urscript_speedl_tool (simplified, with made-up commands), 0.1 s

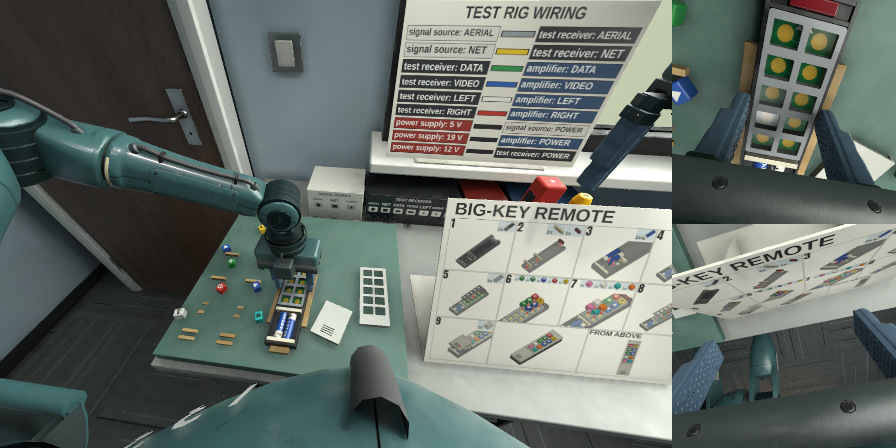R 346 150 228, -1 100 1, 99 1 -12, 110. L -86 442 289, -1 100 0, 99 1 -12, 56. Base. Camera 496, 0 68 73, 100 0 0

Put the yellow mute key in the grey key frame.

right: speedl(in_tool([0.000, 0.000, 0.000, 0.00, 0.00, 0.00]), a=5)
right: rq_move(0)
left: speedl(in_tool([-0.001, -0.001, -0.048, 0.00, 0.00, 0.00]), a=5)
left: rq_move(104)
set_base([0.000, 0.000, 0.00])
